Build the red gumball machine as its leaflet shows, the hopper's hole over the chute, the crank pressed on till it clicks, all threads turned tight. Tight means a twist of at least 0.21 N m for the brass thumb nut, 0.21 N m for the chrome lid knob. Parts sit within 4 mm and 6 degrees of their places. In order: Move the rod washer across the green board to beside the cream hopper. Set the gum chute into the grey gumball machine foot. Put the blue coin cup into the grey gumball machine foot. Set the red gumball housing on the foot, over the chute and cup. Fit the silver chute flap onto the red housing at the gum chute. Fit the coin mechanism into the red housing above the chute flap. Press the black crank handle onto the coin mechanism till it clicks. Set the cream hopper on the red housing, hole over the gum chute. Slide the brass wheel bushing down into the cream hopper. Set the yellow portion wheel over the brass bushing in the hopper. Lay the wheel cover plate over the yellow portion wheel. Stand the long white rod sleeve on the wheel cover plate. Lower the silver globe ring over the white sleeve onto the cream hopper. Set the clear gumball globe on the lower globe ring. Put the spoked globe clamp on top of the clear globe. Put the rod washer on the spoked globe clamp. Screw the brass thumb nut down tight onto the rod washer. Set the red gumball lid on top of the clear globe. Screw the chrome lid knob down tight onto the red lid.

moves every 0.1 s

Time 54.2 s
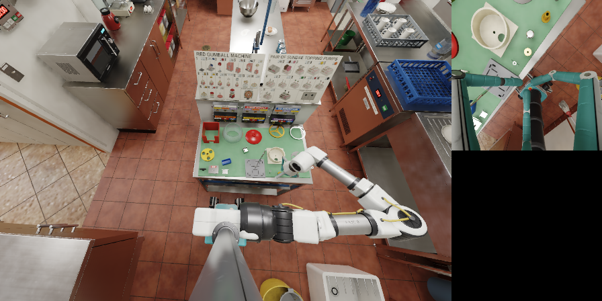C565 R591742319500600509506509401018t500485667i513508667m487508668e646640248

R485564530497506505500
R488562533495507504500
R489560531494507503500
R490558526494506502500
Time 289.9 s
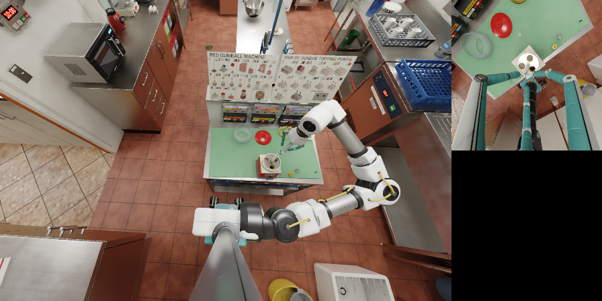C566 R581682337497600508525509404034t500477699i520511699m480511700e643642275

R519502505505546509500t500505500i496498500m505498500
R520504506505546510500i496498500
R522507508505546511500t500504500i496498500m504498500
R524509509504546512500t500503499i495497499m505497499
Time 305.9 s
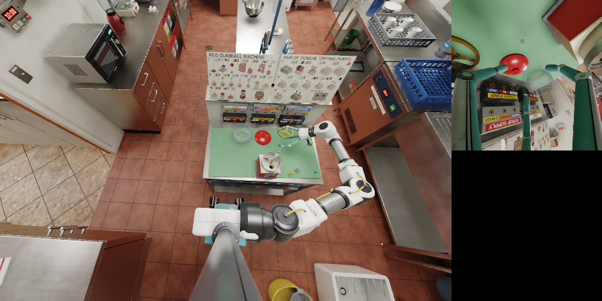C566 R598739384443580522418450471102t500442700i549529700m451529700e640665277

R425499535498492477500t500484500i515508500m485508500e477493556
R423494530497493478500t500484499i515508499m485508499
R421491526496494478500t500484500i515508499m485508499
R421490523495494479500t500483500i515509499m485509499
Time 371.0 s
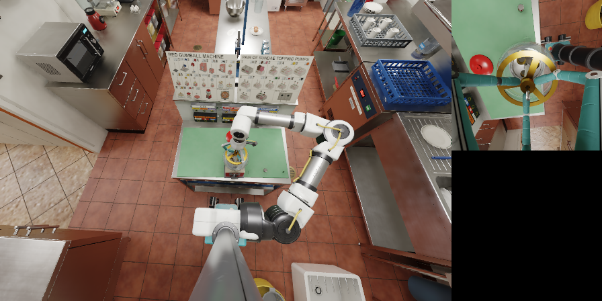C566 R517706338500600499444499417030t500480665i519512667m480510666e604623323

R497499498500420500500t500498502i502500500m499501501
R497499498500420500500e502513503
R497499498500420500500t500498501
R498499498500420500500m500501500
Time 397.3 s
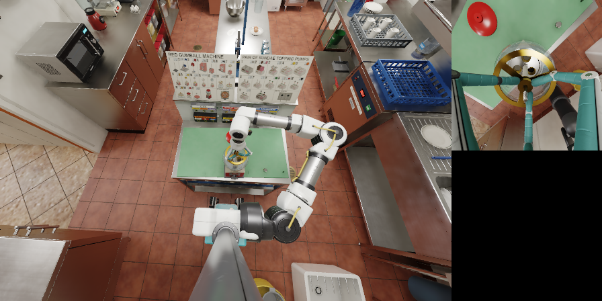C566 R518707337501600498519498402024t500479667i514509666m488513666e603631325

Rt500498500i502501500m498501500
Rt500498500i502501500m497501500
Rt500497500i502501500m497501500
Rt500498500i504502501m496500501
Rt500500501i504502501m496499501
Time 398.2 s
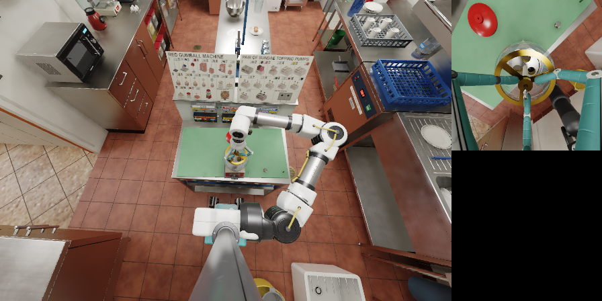C566 R518704337502600498518498402035t500476667i520512668m480513667e603630325

R498453501m499500501
R498461509500496500500
R498479523499492501500
R497496542498487502500e496507505
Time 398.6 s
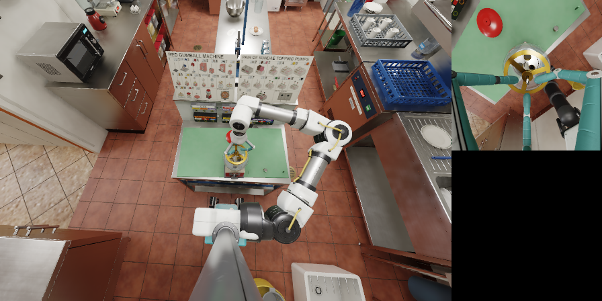C566 R517691340501600498522498402036t500475667i521512668m479513668e603625324

R497513559496483503500e491517511
R498525569496481503500t500495501i505503500m496502500
R499536571496482503500
R500546567496484503500
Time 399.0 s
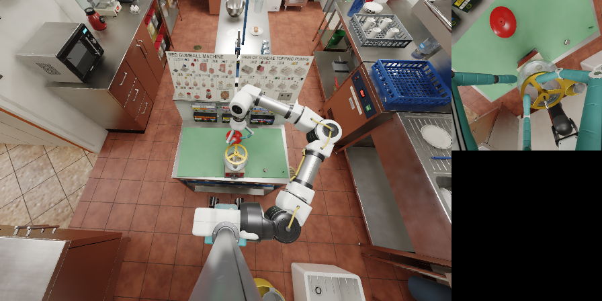C566 R517698360498600492540494409044t500471668i524514668m476514668e598631329

R502556561496487502500t500499500
R503563554497488501500
R503567550499488500500
R502569546502487500500
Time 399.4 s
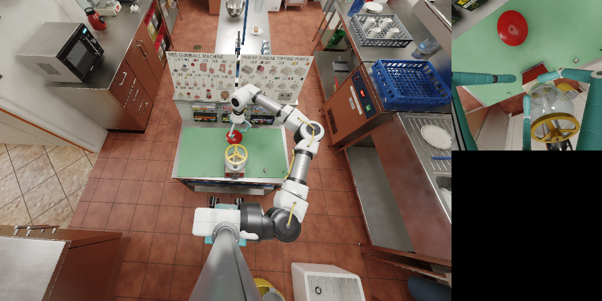C566 R518717378498599487553490416046t500470668i526515668m475515668e590643334

R502571544505485500500
R501571543507483501500
R501572542508481501500
R501571541508481501500
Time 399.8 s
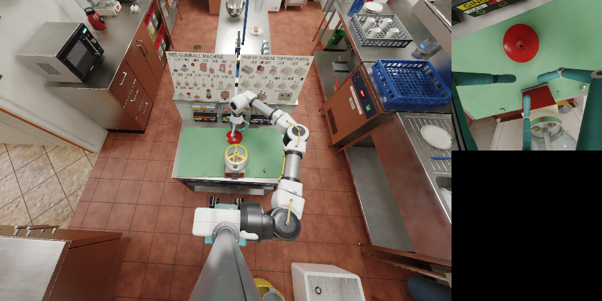C566 R519740393499600491568494427046t500470668i526515668m475515668e582655337

R501570538509482500500
R500566532508485500500
R500561522506489500500
R499549513504493500500
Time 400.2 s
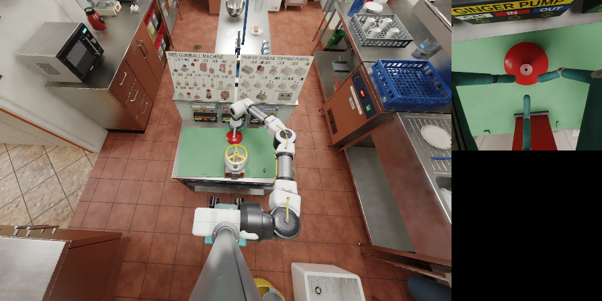C566 R519762405500600498580499440046t500470668i526515668m475515668e573666338

R499530506503496500500
R499513502
R499503500
hold
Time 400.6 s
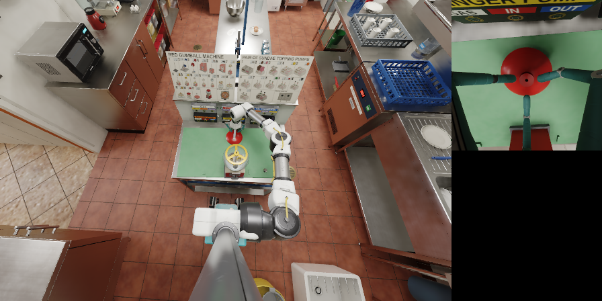C566 R520770407500600500582500443046t500470668i526515668m475515668e571671338

hold
R499508499
R499516498
R499521498
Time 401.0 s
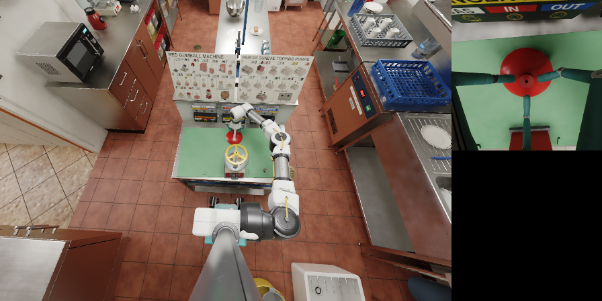C566 R520772407500600500582500443046t500470668i526515668m475515668e570672338

R498520499
R498513499
R499506499
hold
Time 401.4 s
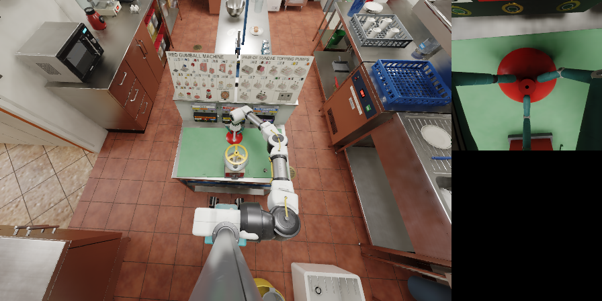C566 R519777407500600500582500442046t500470668i526515668m475515668e568675338

Rt500503500i497499500m503498500
Rt500506500i495497500m504497500
Rm504497500
Rt500505500i496497500m504497500
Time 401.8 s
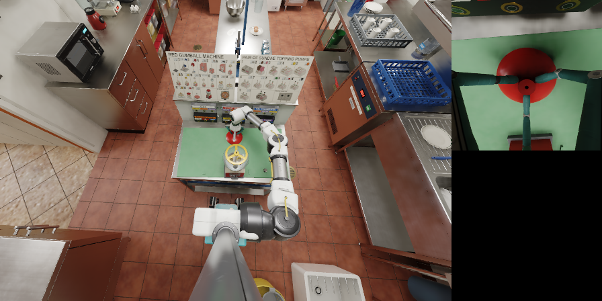C566 R520778407500600500582500443036t500476668i521512668m479512668e568675338

Rt500505500i496497500m505498500
Rt500505500i496498500m505498500
Rt500501500i495498500m500501500
Rt500503498i497499498m503498498
Rt500506496i494496496m507496496
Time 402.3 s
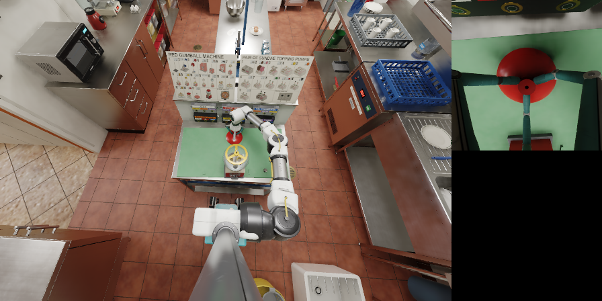C566 R520778407500600500582500443029t500479668i518510668m481511668e568675338

Rt500507496i494496496m509495496
Rt500506497m508496496
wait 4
R499497499
hold
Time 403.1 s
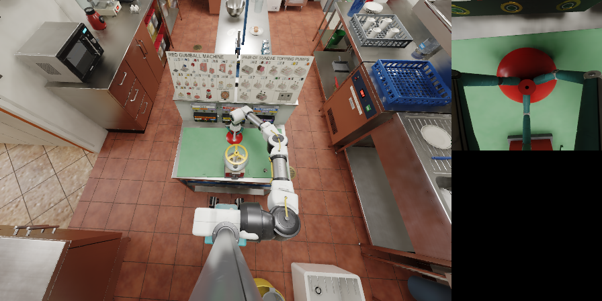C566 R520778407500600500582500442028t500480667i518510667m482510667e568675337

hold
R499483498
R499467496
R498446489500499500500
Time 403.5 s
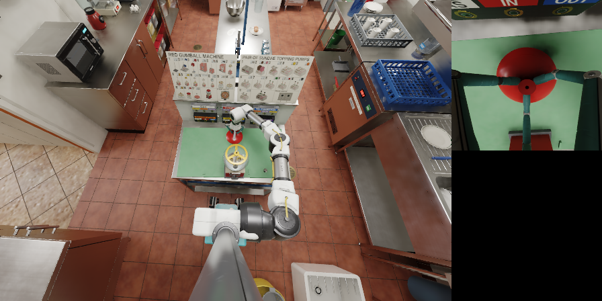C566 R520772406500600500582500442028t500480667i518510667m482510667e570673337

R497432481500498501500e530460501
R496423474500497501500t500506497i492496496m508495496
R496420470499496501500t500507496i491495495m509495495
R495419469499496501500i490495495m510494495
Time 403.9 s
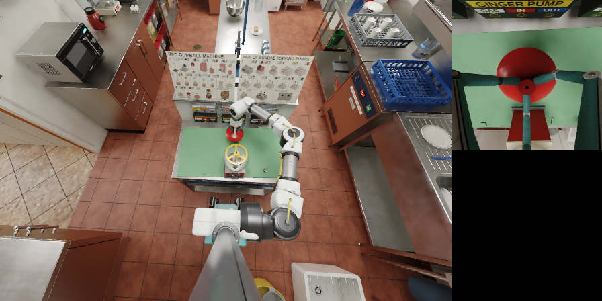C566 R519748399499600501584502445027t500481667i518510667m482510667e581659337

R495419469499496501500
R495419468499496501500t500507497
R496419467
R496419466498497501500
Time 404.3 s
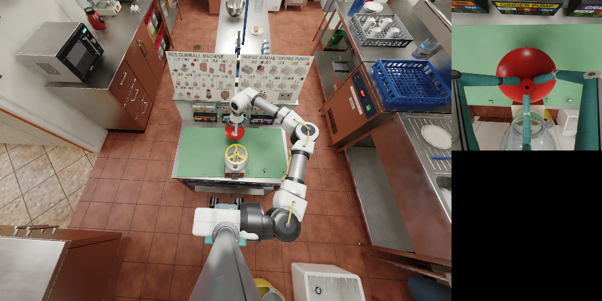C566 R517723389497600501586503449027t500481667i518510667m482510667e589646335

R497420465
R498421463499498501500
R500423460e515462486
R501426454500499500500
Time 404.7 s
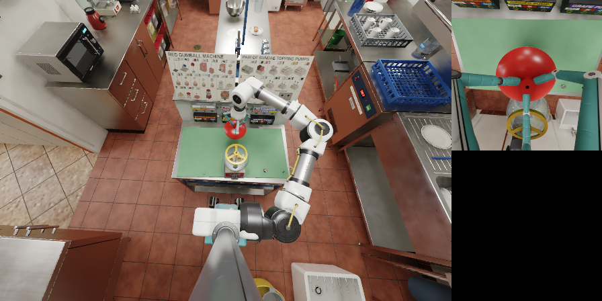C566 R517698377496600501587504450027t500481667i518511667m482509667e594634331

R503431448
R502443439500501499500
R501458430
R497479423500501497500
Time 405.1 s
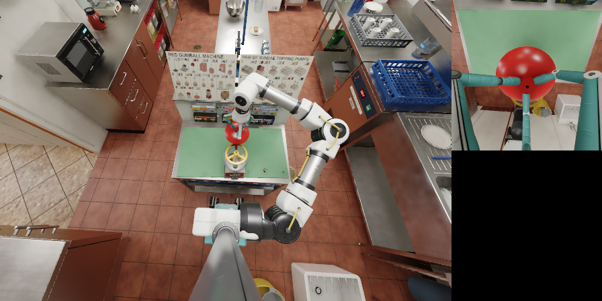C566 R518680358497600501586504450027t500481667i518511667m482509667e600624325

R495496422i490493494m510497495e514490487
R495511436499500497500
R495520455
R496528476
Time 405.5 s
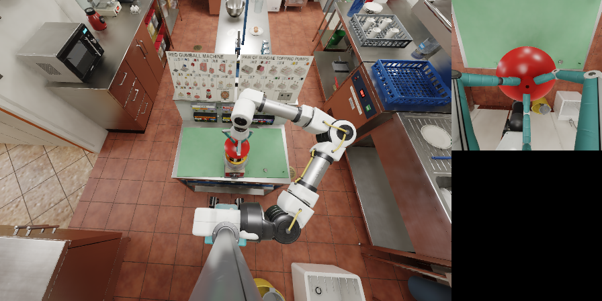C566 R517684339499600502586501450027t500481667i518510667m483510667e603621323

R497532489
R498524496
hold
hold
